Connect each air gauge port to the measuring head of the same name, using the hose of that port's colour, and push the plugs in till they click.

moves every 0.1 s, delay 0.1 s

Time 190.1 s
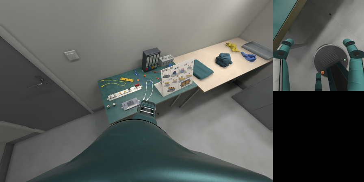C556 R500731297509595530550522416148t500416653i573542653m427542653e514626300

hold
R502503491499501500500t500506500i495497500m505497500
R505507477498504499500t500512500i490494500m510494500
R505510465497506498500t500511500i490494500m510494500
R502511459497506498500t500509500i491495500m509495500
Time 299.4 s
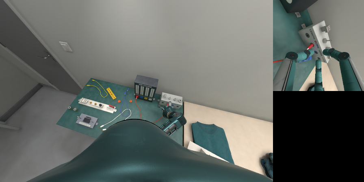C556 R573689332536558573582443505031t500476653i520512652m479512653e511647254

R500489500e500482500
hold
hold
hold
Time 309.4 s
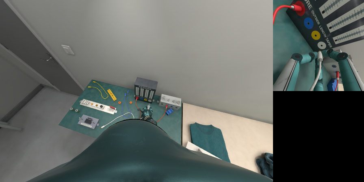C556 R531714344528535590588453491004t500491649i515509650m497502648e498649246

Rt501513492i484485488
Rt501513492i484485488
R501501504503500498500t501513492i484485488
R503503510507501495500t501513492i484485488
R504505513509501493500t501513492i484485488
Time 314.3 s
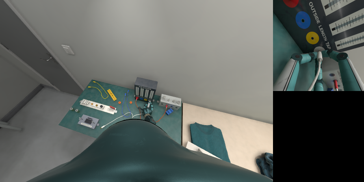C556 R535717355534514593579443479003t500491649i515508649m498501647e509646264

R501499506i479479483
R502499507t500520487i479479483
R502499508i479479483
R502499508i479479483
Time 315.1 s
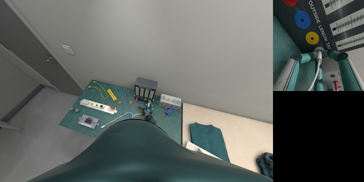C556 R536717357534513593579443479004t500489650i515508649m497502647e511645268

R499499502498500501500t500499500i502501501m499501500
R498498499493499502500t500499500i503502501m498501500
R497497496488499504500t500499499
R496497493486500505500t500499499i503502501
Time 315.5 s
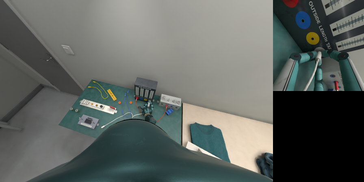C556 R535717356533518593580443482008t500487650i516509649m495503648e508647262

R495498491485501505500m499500499
R496498490484501504500t500500499i499500500
R497498491484501505500i497498500
R496499492484501505500i496498499m501499499
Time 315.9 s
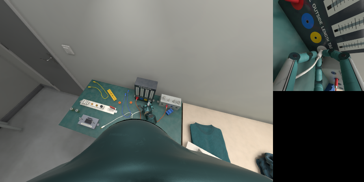C556 R533717352531543585585447496012t500486649i518510650m493504648e502649253

R496499494485501505500t500501500i496498499
R498500496490501503500i496498499m502499499
Ri496498499m501499500
hold
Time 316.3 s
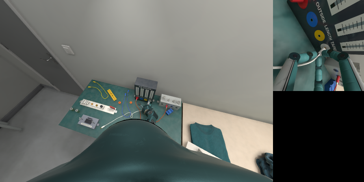C556 R532716349529558576587452503011t500486649i517510650m493504647e502649253

Ri495497498
Rt500496503i502501502m492505505
R499501499t500499503i504502502
R499500498m493504504
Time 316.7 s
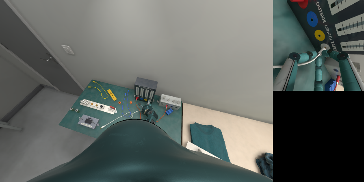C556 R532716349529558576588452503012t500485650i517510651m492505649e502649253

Rt500503501
Rt500504500
Rt500505500
Rt500505500
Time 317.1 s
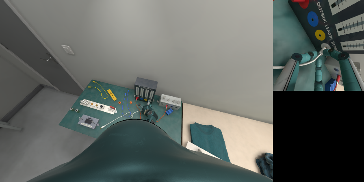C556 R532716349529558576588452503018t500487652i520512652m485508652e501649252

Rt500505500
Rt500505500
Rt500503500
Rt500507496i491495496m510495495
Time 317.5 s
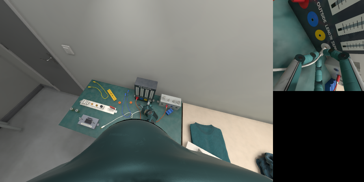C556 R532716349529558576588452503015t500493653i520512652m485509652e501649252

R501500503t500512493i483490492m517490491
R502500505t500507496i488493495m511494495
R503500506t500507496i488493495m508496496
R504500508t500509495i486492494m510494495
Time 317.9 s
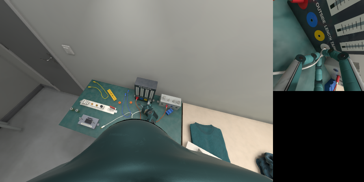C556 R532716350529558576588452503007t500496651i518511651m492505650e502649253

R504501510t500511494i484491492m512493493
R505502512t500512492i481489490m514492491
R505502513t500514491i479488489m516491489
R506502514t500516490i477487487m518490488
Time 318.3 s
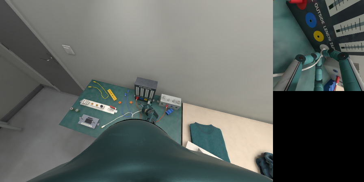C556 R533716352529558576588452503006t500496651i518510651m492504649e503649256

R506502514
hold
R506502514499500500500
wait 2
R506503514
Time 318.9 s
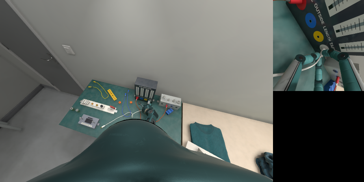C556 R533716352529558577588452503005t500496651i518510651m493504649e503649257

R506504515
hold
R506504514
hold
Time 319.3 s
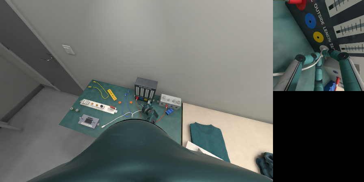C556 R533716353529557577588452503005t500496651i518510650m493504649e504648257

hold
R505503510t500515490i478487488m516490488
R504503507t500507494i483490492m510494493
R503503504t500492499i494496498m497502500
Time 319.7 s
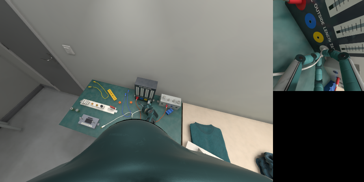C556 R533716353529557577588452503005t500496651i518510650m493504649e504648257

R502503501t500482502i501501502m488507503
R502502499t500481503i503502503m487508504
R500500497
R499491494t500496500i502501501
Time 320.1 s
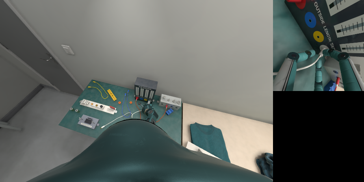C556 R532716351529558576588452503028t500478652i520512653m482510652e502648254

R497482490m499501500
R496474488t500501500
R496473488i499500500
R498482492
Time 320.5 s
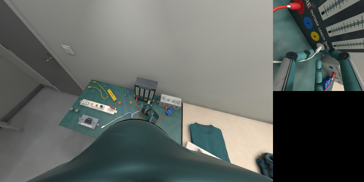C556 R531708347529558576588452504031t500476652i521512653m479512652e500649249

R499494497
R500499501
hold
hold
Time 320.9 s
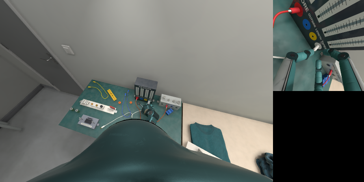C556 R531705345529558576588452503030t500477652i520512653m480512652e498649246

hold
R487501495499493499500t500498500i502501499m498501500
R474502490498485497500
R468502487498482496500
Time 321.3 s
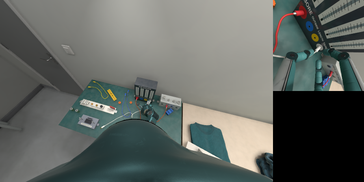C556 R527705344524559577587451510032t500476652i521512652m479512652e498649245

R467502487497482497500
R467501487497481497500
R469501487497481496500
R469501488497481496500
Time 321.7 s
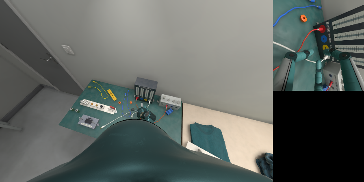C556 R512706339506561579578448535034t500475652i522513652m478513652e496649241

R469501488497481496500
R469501488497481497500
R468501489497481497500
R467502489497482497500
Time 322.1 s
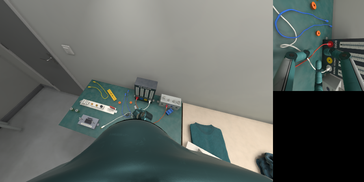C556 R500706334490564576564446555035t500475652i522513652m478513652e495649239

R467502488498482497500
R467502488498481497500
R467502488497481497500
R467502489497481497500
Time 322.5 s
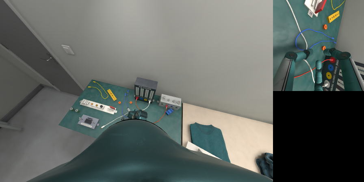C556 R483707328471569567541445573035t500475652i522513652m478513652e496649238

R467501489497481497500
R468501488497481496500
R469501488497481496500
R469501489497482496500
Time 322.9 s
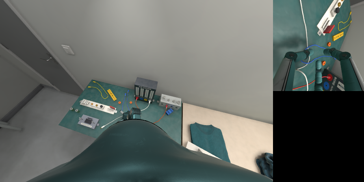C556 R469708323458573554515447584035t500475652i522513652m478513652e497649241

R469500489497482497500
R468501489497481497500
R468501489497481497500
R467502489497481496500
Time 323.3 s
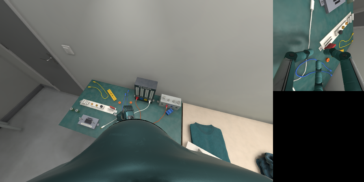C556 R455709318450578538489451586035t500475652i522513652m478513652e497649247

R466504488497481497500
R466505488497482497500
R467506487497482497500
R468507488497481497500
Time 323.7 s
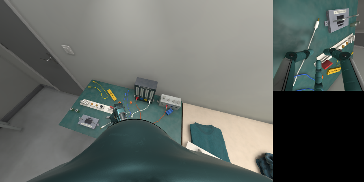C556 R440711313446582520463456582035t500475652i522513652m478513652e493648255

R471508488496481496500
R477508489496482495500
R482508489496482495500
R487507490496483494500
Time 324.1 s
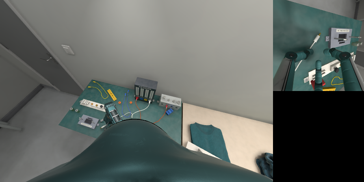C556 R429714307448586500439463570035t500475652i522513652m478513652e485646264

R491506491495483493500
R495505491495483492500
R498505492495485492500
R500503495497491494500
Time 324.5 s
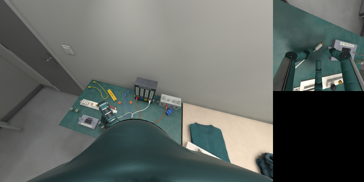C556 R425717302460590482420475555035t500475652i522513652m478513652e475641273

hold
hold
hold
R495502498504500495500
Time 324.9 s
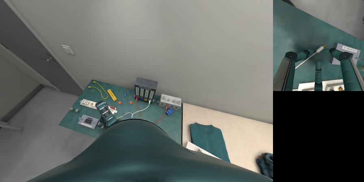C556 R426718302464591479416479551035t500475652i522513652m478513652e471639275

R490505495507500489500
R489507494508499486500
R491509495508500487500
R493511496506500491500
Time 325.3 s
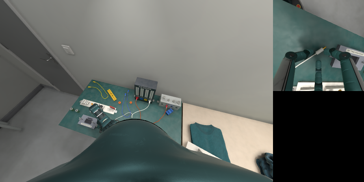C556 R423720300479597487413488549035t500475652i522513652m478513652e466637275

R496514497t500503500i498499500m502499500
R499513499t500505500i497498500m504498500
R500510500500500500500t500505500m504498500
R500506501t500505500i499500500m504497500
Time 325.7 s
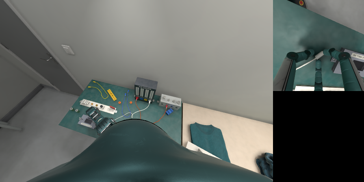C556 R421725299485598491413491548031t500477652i521512652m479512652e458632277

Rt500505500i501500500m504498500
R501505500m504498500
Rt500504500m504498500
Rt500504500m504498500
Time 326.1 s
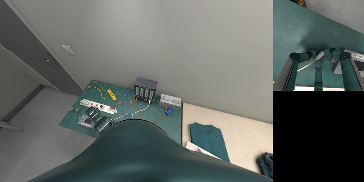C556 R421726300485598491413491548024t500484652i523513652m484509652e456631279

Ri499500500m504498500
Rm499501500
Rt500501499i495497498m503498498
R501503499t500506497i489494496m509495495
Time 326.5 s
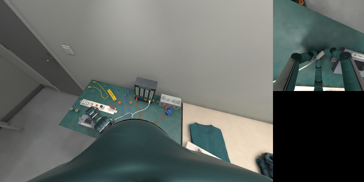C556 R420726300485598491413491548022t500486652i524514653m486508652e456631278

R501498500501502503500t500514493i479488490m520489489
R502490500503504506500t500522487i470483482m528484480
R502485500503505507500t500522486i474485483m527485479
R504482500503506509500t500517489m520489485
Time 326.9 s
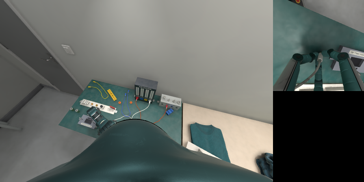C556 R421724299480598493415486550005t500493649i516509650m494503648e463636273

R509479501504508512500t500512493i479488488m514492491
R517479500505510514500t500511493i480488488m513493492
R525482499505511514500t500514491i478487485m516491488
R533488499503511514500t500516489i475485482m518489486
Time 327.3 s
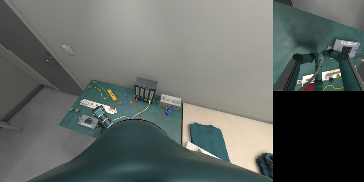C556 R424716300465594503425470558005t500493649i517510650m495503648e478645264

R539495499502512514500i475484482
R543499498500514512500t500515490i476485483m517490487
R545501497498515510500t500509494i483489490m510494494
R547501497497516507500i484489490
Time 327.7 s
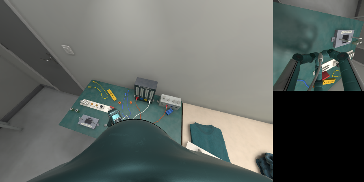C556 R442712300448584514447454571004t500494648i517510650m495503647e494649249

R546501497497517504500t500511493i480487487m512493492
R546500497497516501500t500514491i478485485m515491489
R548499498498515499500t500516489i475484481m518489486
R549499500500513498500i475484481
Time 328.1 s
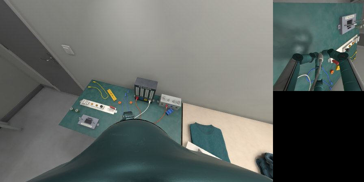C556 R462712298447582524468455583005t500493648i517510650m495503648e499649236

R550500501502512499500i475483482
R550500502503512500500i476484482m518490487
R550502503503513502500i475483482
R550503505503514504500i475483482
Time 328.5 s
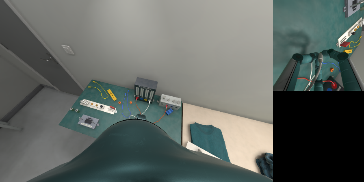C556 R481712299452581534482453587004t500494648i517510650m495503647e495648230

R551503507503514505500i475483482
R551502508503515505500i475483481m517490487
R550502508503516504500t501516489i476483481
R548501508503517504500t501516489i476483481
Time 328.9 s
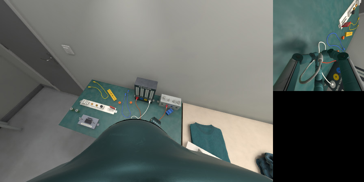C556 R503712301454575547504448586005t500493648i516509650m495503648e491649236

R546499507503518504500t501516489i476483481
R543497507503518504500t501516489i476482481
R540495507503518503500t501516489i476482481
R537493507503517503500t501516489i476482481
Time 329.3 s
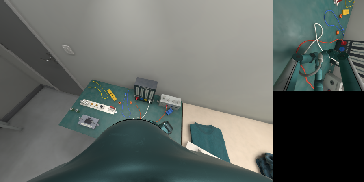C556 R522712304463569562530445578005t500493648i516509650m495503648e497649244

R535490507504517503500t501515490i477483483m515490489
R535488508505517503500t501510494i484486489m508494495
R534486509506517503500t501509495i484486489m507495496
R532484510506517504500t500511495i482490490m514492491
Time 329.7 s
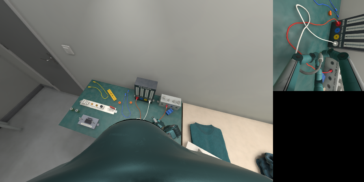C556 R539708307478564574551443565005t500493648i517510650m495503648e503649247

R530483511507517505500t500511494
R530483513507517505500
R529484513507516506500t500512493i481489489m515491490
R528484513508515506500
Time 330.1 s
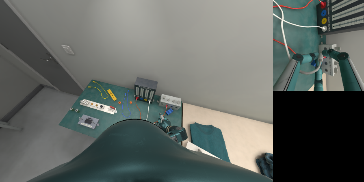C556 R555699313496554584570442541005t500493649i517510650m495503648e508648248

R528485514508515506500
R528486515508515506500
R529486515508515506500
R529486515508515506500
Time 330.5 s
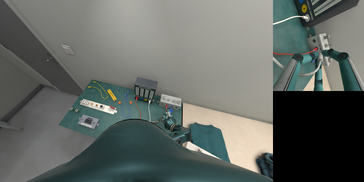C556 R567693319511544589582446517005t500493649i517510650m494503648e513647250

R530487516509514506500
R529489516508512505500
R527490514507509503500
R519493510505506501500
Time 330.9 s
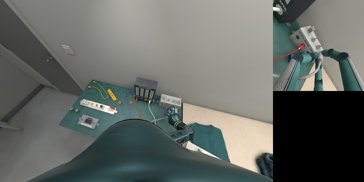C556 R580687326525534591587452494005t500493649i517510650m494503648e519646252

R509497505503503500500
R502499501501501500500
hold
hold
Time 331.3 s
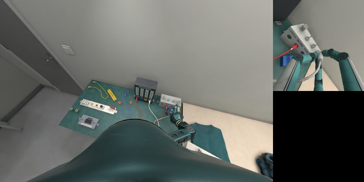C556 R584686328529531591587453489005t500493649i517510650m494503648e522645253

hold
R500501500
R500506500e500505500
R500513500e500513500
R500519500e500519500
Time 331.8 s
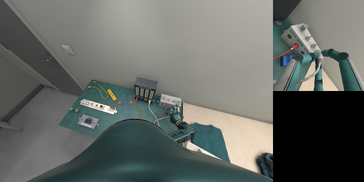C556 R584686328529531591587453489005t500493649i517510650m494503648e522645253

R500524500e501521500
R500526500e502521500
R500523500e501521500
R500520500e500521500
